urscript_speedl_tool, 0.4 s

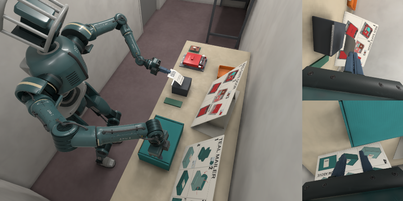R -2 819 306, 13 99 -6, 39 1 92, 36. L 62 881 880, 91 21 -36, 19 -98 -8, 0. Base. Camera 1833, -5 80 59, 100 6 0

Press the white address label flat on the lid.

speedl(in_tool([0.000, 0.000, 0.000, 0.00, 0.00, 0.00]), a=5) # right
rq_move(171) # right
speedl(in_tool([-0.226, 0.024, 0.022, -0.04, -0.01, -0.01]), a=5) # left
rq_move(255) # left
set_base([0.000, 0.000, 0.000])
